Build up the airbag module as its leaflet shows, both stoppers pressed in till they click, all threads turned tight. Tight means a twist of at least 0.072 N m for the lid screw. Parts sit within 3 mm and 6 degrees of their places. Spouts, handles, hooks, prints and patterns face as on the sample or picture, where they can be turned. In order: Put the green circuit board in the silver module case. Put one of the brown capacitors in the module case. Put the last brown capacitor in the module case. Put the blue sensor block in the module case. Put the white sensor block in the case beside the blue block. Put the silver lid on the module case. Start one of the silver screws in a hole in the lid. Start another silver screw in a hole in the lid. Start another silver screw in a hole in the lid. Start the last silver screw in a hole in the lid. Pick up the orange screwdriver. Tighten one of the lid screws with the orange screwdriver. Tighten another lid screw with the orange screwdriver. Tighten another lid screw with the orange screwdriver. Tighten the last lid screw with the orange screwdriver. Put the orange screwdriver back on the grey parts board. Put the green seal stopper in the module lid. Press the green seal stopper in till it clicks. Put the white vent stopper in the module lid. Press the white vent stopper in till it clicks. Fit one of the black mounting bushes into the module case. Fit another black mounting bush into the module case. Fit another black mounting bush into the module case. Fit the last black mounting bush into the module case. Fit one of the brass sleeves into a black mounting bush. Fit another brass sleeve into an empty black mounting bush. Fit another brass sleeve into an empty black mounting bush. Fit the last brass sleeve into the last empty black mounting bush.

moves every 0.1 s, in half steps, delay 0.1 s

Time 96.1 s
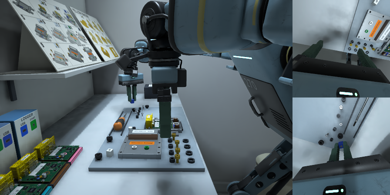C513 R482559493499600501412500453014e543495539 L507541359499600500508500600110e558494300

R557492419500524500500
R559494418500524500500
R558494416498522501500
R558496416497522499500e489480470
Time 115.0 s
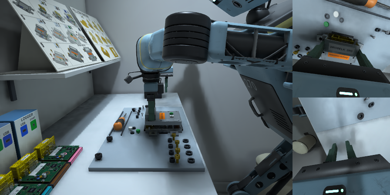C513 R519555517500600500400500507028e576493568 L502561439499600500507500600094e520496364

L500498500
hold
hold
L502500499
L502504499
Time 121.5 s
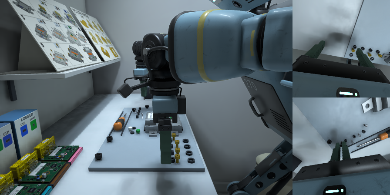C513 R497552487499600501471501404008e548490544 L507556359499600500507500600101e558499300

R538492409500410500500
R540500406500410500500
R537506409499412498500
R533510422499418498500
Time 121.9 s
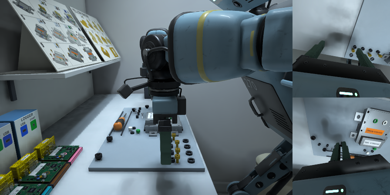C513 R505549468500600501538501408008e542488535 L507556359499600500507500600101e558499300

R526512439500428500500e478506459
R517512460500450500500e488498473
R510512475500474500500e492506484
R508524482498490501500e492516490
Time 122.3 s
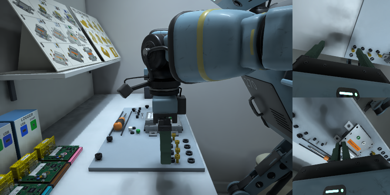C513 R511551454500600501580501439008e537489526 L507556359499600500507500600101e558498300

R507534485e493518492
R504532492500500500500e495510493
R504524499e497512497
R500506500
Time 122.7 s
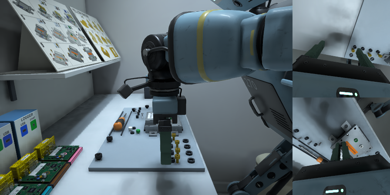C513 R513558451500600501582501443008e536493524 L507556359499600500507500600101e558499300

hold
hold
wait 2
R500502500
R500506500
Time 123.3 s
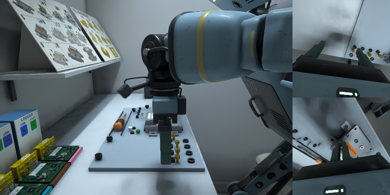C513 R513559451500600501582501443008e536493524 L507556359499600500507500600101e558499300

R500510500
R500512500
R500512500
R500510500
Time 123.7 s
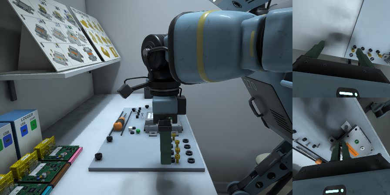C513 R513561451500600501582501443008e535495524 L507556359499600500507500600101e558499300

R500510500
R500510500
R500510500
R500512500
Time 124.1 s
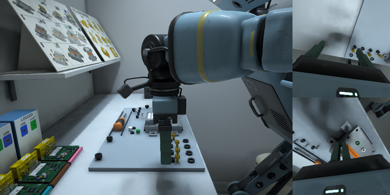C513 R513563451500600501582501443008e535496524 L507556359499600500507500600101e558499300

R500512500
R500510500
R500506500
hold
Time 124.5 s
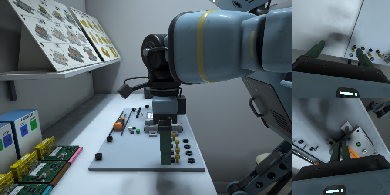C513 R513565451500600501582501443008e535497524 L507556359499600500507500600101e558499300

R500500500
hold
hold
R500500500500536500500
R500500500500572500500e500490500
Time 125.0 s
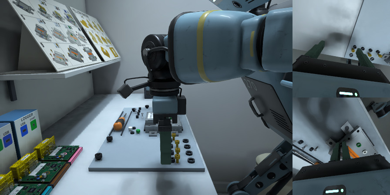C513 R513566451500600501580501440008e535497524 L507556359499600500507500600101e558499300

R500500500500592500500 Le500498500
R500500500500604500500
R500500500498608501500
R500500500498610501500
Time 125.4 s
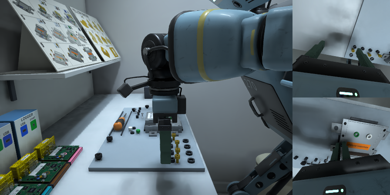C513 R512566451500600501520501402008e535495523 L507556359499600500507500600101e558499300

R501500502500610500500
R501500502500610500500e501490497
R501500502500610500500
R501500502500610500500
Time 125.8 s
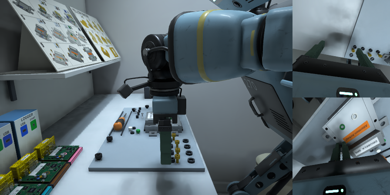C513 R512566451500600500441500419008e535494523 L507556359499600500507500600101e558499300

R501500502500612500500e501488497
R501500502500610500500
R501500502500610500500e502482493
R501500502500610500500
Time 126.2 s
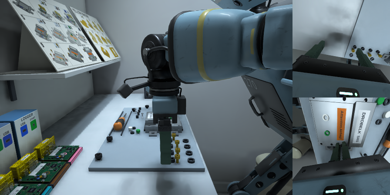C513 R512566451500600500401500490008e535492522 L507556359499600500507500600101e558498300

R501500504500610500500
R503500503500610500500
R503500503500608500500e501484491
R503500501501610497500
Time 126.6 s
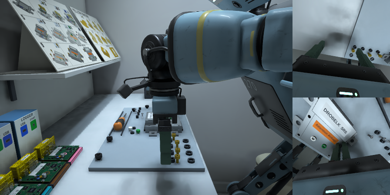C513 R512566451499600500419499559008e536489521 L507556359499600500507500600101e558499300

R503500501501610497500
R503500501500610500500e503480490
R503500501500610500500
R503500501500610500500
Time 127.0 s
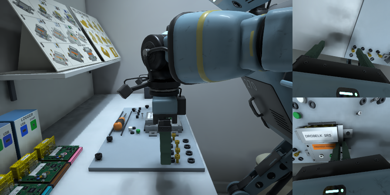C513 R512566451499600500500500600008e536485520 L507556359499600500507500600101e558499300

R504500500500608500500
R504500500500610500500e503480490
R504500499499610498500
R502502499499608498500e504478488
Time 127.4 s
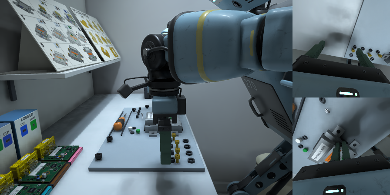C513 R512566452499600501574500567008e537482518 L507556359499600500507500600101e558499300

R502500499500598500500
R502500499500584500510
R502500499500550500507
hold
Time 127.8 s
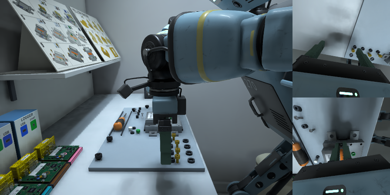C513 R512566452500600501600500506018e538478516 L507556359499600500507500600101e558499300

R500500500500502500500
hold
hold
R500480500
R498460501500498500506
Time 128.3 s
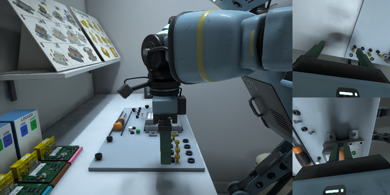C513 R513566452500600501600500503015e538477515 L507556359499600500507500600101e558499300

R491456510500492500500
R484466519500480500500
R481476522500448500500
R480488520500416500500
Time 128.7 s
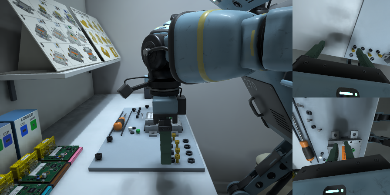C513 R510557454500600500599500516021e540474518 L507556359499600500507500600101e558499300

R479494523500402500500e500520522
R478496527500400500500
R474494529500402500500
R473496531502400499500
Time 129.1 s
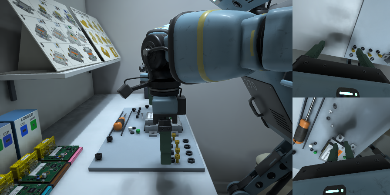C513 R506555458500600500570500571021e540478524 L507556359499600500507500600101e558499300

R471498532501400502500
R471498532500400500500e503518520
R473500531500400500500e500516513
R473500529500400500500
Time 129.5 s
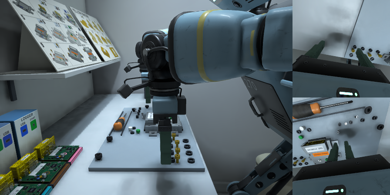C513 R500555465500600501502499600021e540484529 L507556359499600500507500600101e558499300

R471502530500400500500
R473504531500400500500
R473504531500400500500
R473506531502400499500e501516508
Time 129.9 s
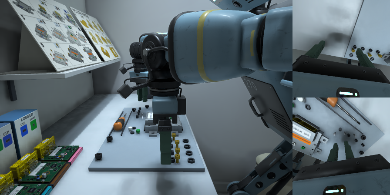C513 R493555473500600500426500567021e540489532 L507556359499600500507500600101e558499300

R474508529500400500500e500510504
R478508526500402500500e500514506
R482506520500410500500e500516506
R487510516500424500500e500518506
